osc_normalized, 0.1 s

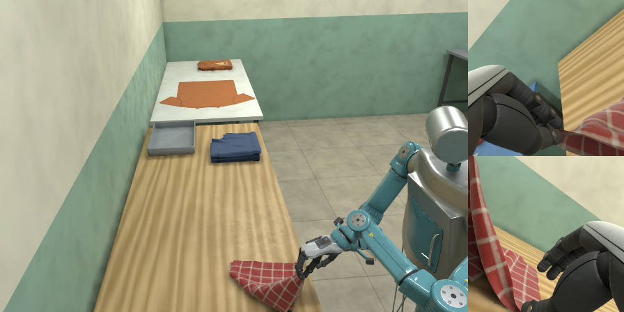R 542 13 65, 66 7 -75, 74 -25 63, 39, tips 15 19 125, 21 74 126, 4 74 126. L 628 183 181, 31 6 -95, -93 -19 -31, 0, tips 14 -40 124, 22 -53 126, 4 -52 126. Base. Camera 890 1010 1018, -7 -88 -46, -100 9 -2

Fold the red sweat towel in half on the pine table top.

[0.008, 0.018, 0.006, 0.028, -0.003, -0.014, 0.05, 0.000, -0.019, 0.000, 0.000, 0.013, 0.000, 0.000, 0.019, 0.000, 0.000, 0.000, 0.000, 0.000, 0.000, 0.000, 1.00, 0.000, 0.000, 0.000, 0.000, 0.000, 0.000, 0.000, 0.000, 0.000, 0.000, 0.000, 0.000]
